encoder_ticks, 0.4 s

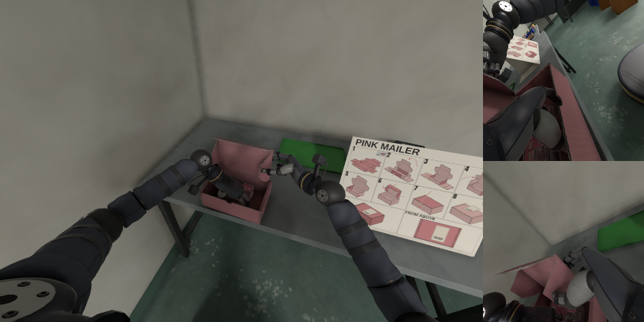R joints 35 13 -38 90 52 -34 62, 612 83 177, 2 97 -26, 100 -2 0, 48, tips 14 15 124, 23 78 125, 6 78 125, -10 40 66, -22 39 59. L joints 39 39 -41 86 84 -76 -64, 525 182 17, 6 -1 -100, -1 100 -1, 78, tips 16 1 124, 24 -92 125, 6 -92 125, -10 -40 64, -21 -39 58. Torso joints 660. Base. Head 17 41. Camera 128 25 600, 73 23 -65, 30 -95 0
2446,2195,1617,3071,2639,1664,2749,48,14,15,124,23,78,125,6,78,125,-10,40,66,-22,39,59,2496,2493,1578,3031,3008,1182,1315,78,16,1,124,24,-92,125,6,-92,125,-10,-40,64,-21,-39,58,660,0,0,2048,2247,2510

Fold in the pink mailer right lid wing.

2468,2181,1603,3055,2611,1666,2783,0,17,48,116,22,57,121,6,58,120,-10,40,61,-20,40,56,2489,2490,1578,3019,3010,1187,1302,76,15,-2,125,24,-92,125,6,-92,125,-10,-40,64,-21,-39,58,659,0,0,2048,2247,2510
